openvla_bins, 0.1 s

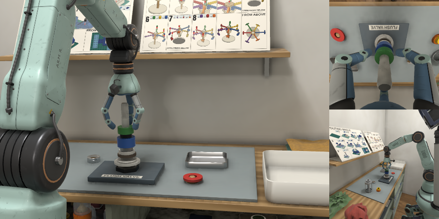R -115 41 1222, 2 98 19, -75 -11 65, 62, tips 0 -39 146, 33 19 146, -35 20 146. Base. Camera 450, -3 -98 -20

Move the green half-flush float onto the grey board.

128 131 129 128 128 128 94 128 123 129 135 132 130 122 131 130 128 128 128
